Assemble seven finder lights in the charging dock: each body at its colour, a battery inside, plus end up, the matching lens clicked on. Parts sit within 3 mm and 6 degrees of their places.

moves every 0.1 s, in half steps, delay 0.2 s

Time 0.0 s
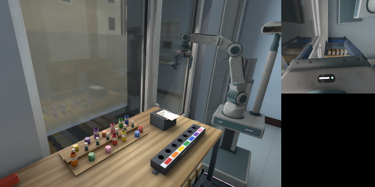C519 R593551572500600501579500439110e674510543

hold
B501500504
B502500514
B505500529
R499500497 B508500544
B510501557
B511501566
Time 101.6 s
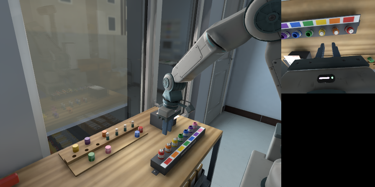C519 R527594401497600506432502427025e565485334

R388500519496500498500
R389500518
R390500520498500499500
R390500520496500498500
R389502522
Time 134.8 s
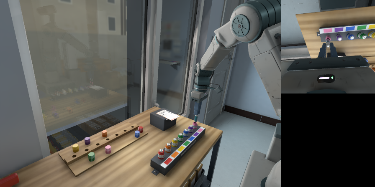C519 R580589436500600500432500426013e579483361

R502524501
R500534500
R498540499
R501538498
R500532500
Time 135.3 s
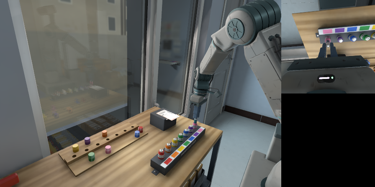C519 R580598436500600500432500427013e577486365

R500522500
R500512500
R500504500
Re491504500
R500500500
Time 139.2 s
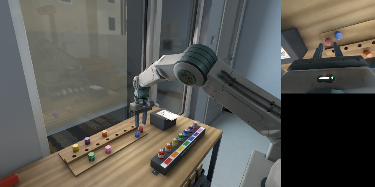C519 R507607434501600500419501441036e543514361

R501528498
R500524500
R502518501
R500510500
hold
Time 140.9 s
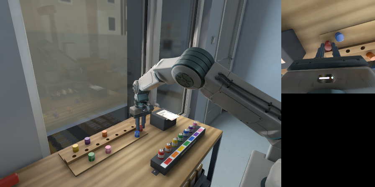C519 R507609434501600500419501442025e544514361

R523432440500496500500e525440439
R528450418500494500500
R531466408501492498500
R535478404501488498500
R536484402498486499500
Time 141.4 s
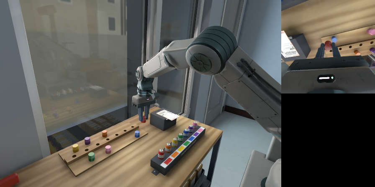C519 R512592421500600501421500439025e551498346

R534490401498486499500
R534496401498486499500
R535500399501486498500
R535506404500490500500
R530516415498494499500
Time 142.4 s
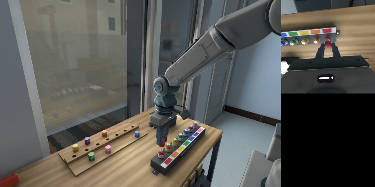C519 R527595378500600501432501427025e572481325

R500502500
hold
hold
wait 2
R500504500
R500510500
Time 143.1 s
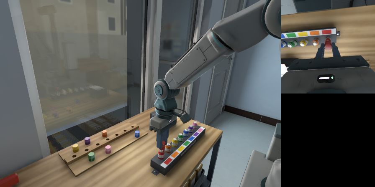C519 R527596378500600500432500427025e572481326

R500516500e485510495
R500520500e482510496
R500520500
R500518500
R499516502
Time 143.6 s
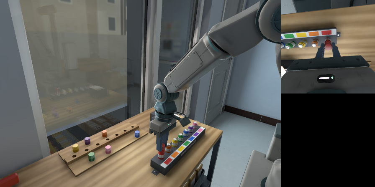C519 R527600378500600500432501427025e568483325

R500512500
R500514500
R500516500
hold
R501512498
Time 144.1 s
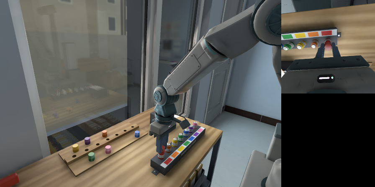C519 R527601378500600500432500427025e567484326

R501506498
R501498498
hold
R501498498
hold
hold
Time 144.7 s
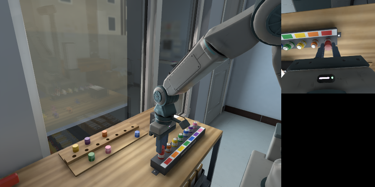C519 R527601378500600501432501427025e567484326

hold
hold
R501498498
R499498497
hold
hold
R501500498500500500511
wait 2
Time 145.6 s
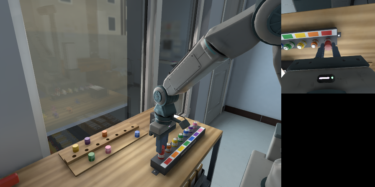C519 R527601378500600501432501427035e568484325

hold
hold
hold
R500482500
R497466503
R480456515
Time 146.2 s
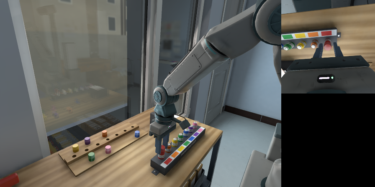C519 R527601378500600501432501427036e568483325

R458458529
R433472546502500501500
R418486555
R411496561503500503500
R410500562504500506500
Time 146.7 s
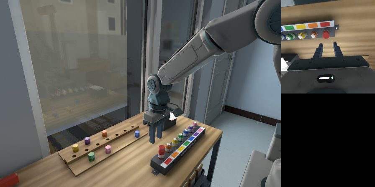C519 R517591385500600502432501427036e563487327

R413500561506500507500
R411500561506500507500
R410502562506500507500
R410504562506500507500e448564542
R410508562506500507500e451570546
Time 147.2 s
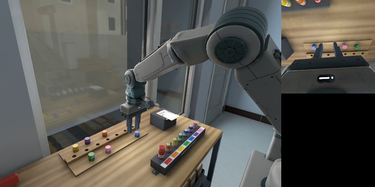C519 R494591400496600505432501427036e548500337

R411514561506500507500e454574554
R414522560504500506500e458582562
R416532559505500504500
R427546550
R442552540
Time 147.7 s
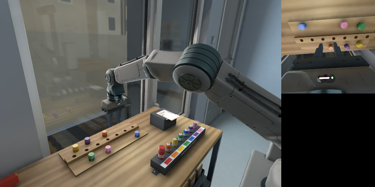C519 R469596417492599509432501427036e536521352

R468546523
R487532509
R497516501
hold
R498502499
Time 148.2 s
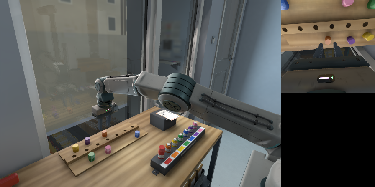C519 R461606423491599510432501427036e533535361

hold
hold
hold
R502508501
R502518501
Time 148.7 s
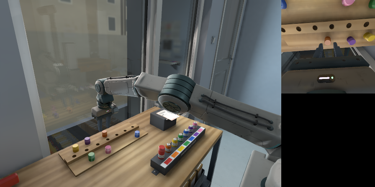C519 R460607422491599510432501427036e533535361

R500526500
R500528500
R500524500499500502500
R500518500
R501510498
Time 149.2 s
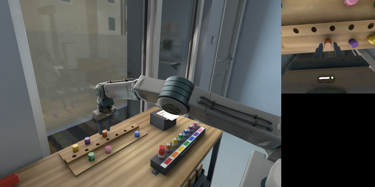C519 R461613423490599510432501427036e532537361

R501506498
hold
hold
R500500500500500500480
hold
hold
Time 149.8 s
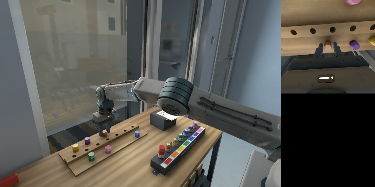C519 R461614422490599510432500427034e532538361

hold
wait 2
R503482499
R508460497
R528438486
R551426475
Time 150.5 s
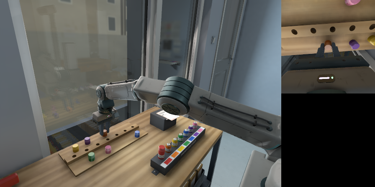C519 R462609422490599510432500427025e533535360

R571430464
R584442461e537402433
R592458458
R595464455
R598472454
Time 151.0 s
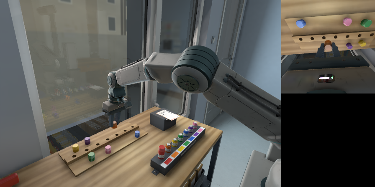C519 R479595414489599510432500427025e541510345

R598478453
R598484453
R598488453
R600492453
R598496453e570448466
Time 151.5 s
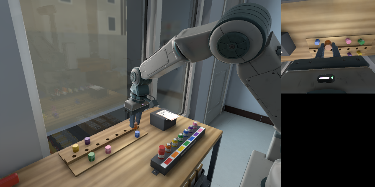C519 R507589401489599510432500427025e558490334

R600498453
R598504454
R589516459
R573526465501500498500
R543530478
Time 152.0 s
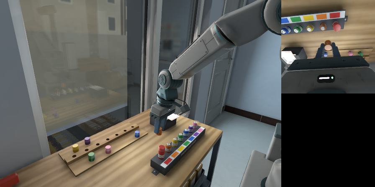C519 R530590391489599510432500427025e578478329

R519526493
R504518500
R500508500
R500502500
hold
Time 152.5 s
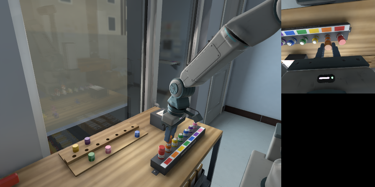C519 R536595388490599510432501427025e579477329

hold
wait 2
R500504500
R500510500
R500516500
R500520500
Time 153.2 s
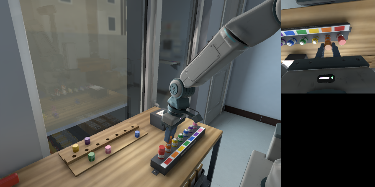C519 R536596388490599510432501427025e578478329

R500520500
R500518500
R500516500
R500514500
R501514498
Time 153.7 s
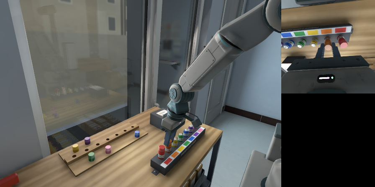C519 R536601388490599510432501427025e575479331

R501516498
hold
R501512498
R501504498
R501498498
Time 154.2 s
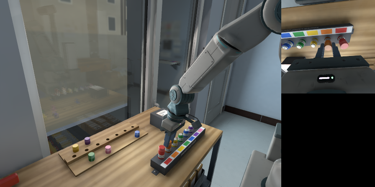C519 R536601388490599511432501427025e575479331

R501496498
hold
hold
hold
R500500500500500500511
hold
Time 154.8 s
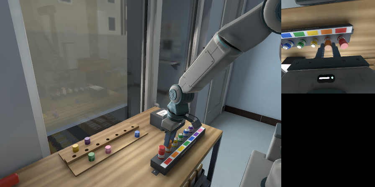C519 R536601388490599510432501427025e575479331

hold
hold
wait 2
R500480500
R498460499
R491444500
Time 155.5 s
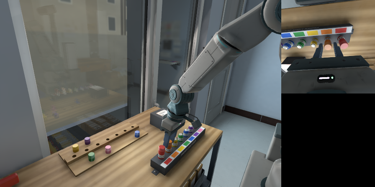C519 R536598388490599510432501427036e576479330

R475440502
R443454505
R412472506502500501500
R391490508503500503500e430536484
R387496508504500506500
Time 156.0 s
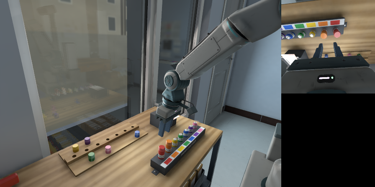C519 R525587389490599511432501427036e577478327

R388500509506500507500
R388500509507500508500
R387500508507500508500
R387500508507500510500
R386500510508500510500
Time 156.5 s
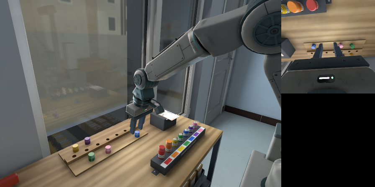C519 R492587390484597516432501427036e559490324

R386500510508500510500
R387504508508500510500
R388510509507500510500
R390516509507498508500
R390520509507498508500
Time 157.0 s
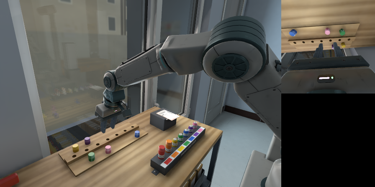C519 R466588392478595522432501427036e544505326

R392530510506500507500
R397540508504500506500
R412554506
R432560504
R461552504
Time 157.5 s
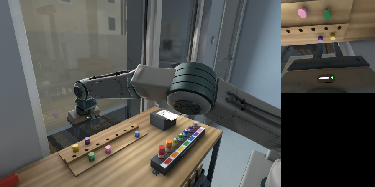C519 R440597393474593525432501426036e531528335

R485536504
R497518503
hold
hold
hold
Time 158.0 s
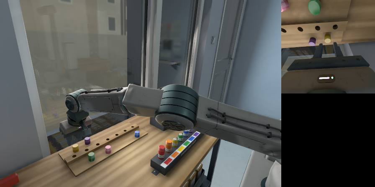C519 R434606394473593525432500426036e528537339

R501510498
R500520500
R500528500
R500530500
R500526500
R500518500
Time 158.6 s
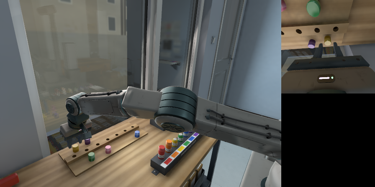C519 R435611394473593525432500426036e527539339

R500510500
R500506500
hold
hold
R500500500500500500479
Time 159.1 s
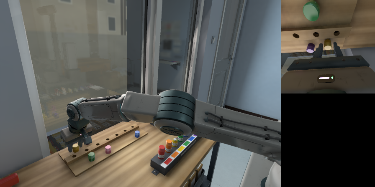C519 R434614394473593525432500426036e527540339

hold
hold
hold
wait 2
R504480500e502490490
R511458500
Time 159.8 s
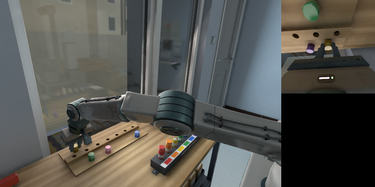C519 R434614394473593525432500426025e527541339

R533434500
R561426501
R583430501
R598444501
R606458504
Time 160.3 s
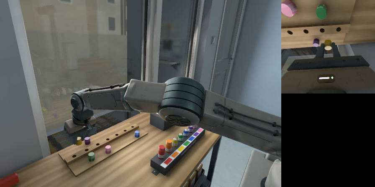C519 R445599394472593525433500426025e533523332

R608466503
R611474502
R613480503
R613486503e563434487
R613490503
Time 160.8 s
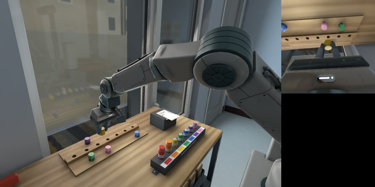C519 R473590395472593525433500426025e549499326

R613496503
R615498504
R613498503
R613498503
R613500503
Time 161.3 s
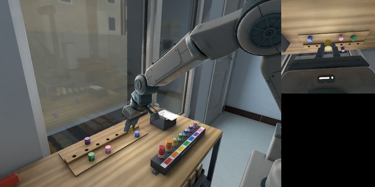C519 R503589396472593525433500426025e567484327

R613502503
R613502503
R610504504
R602514502
R587526502
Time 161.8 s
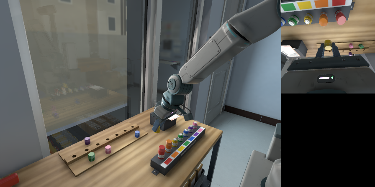C519 R532589397473593525433500426025e588474332

R552530502
R521528503
R504518502
R500510500
hold
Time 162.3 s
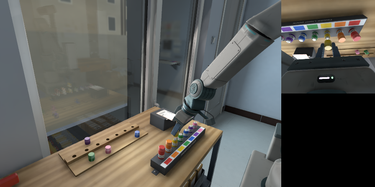C519 R544595398473593525432500426025e593473337

hold
hold
hold
hold
R500504500
R501510498
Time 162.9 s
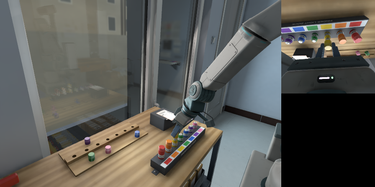C519 R544596398473593525432500426025e593473337

R501516498
R500518500
R500518500
R502518501
R502516501
